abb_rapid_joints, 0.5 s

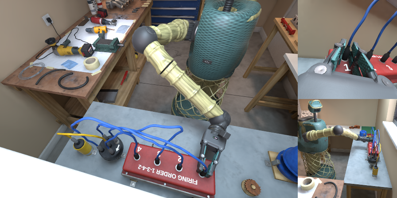R joints 111 5 59 100 14 84 121, 868 186 985, 100 4 1, 4 -100 0, 20. Torso joints 503. Base. Camera 1037 103 1536, -49 -37 -79, -52 85 -8
MoveAbsJ [110.9,5.1,59.1,100.5,13.8,83.6,121.0], vmax, fine, tool0;
g_MoveTo 19.6;
Set_torso [502.7];
Set_base [0.0,0.0,0.0];

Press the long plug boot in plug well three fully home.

MoveAbsJ [111.3,5.6,59.4,103.2,14.0,85.8,121.2], vmax, fine, tool0;
g_MoveTo 24.3;
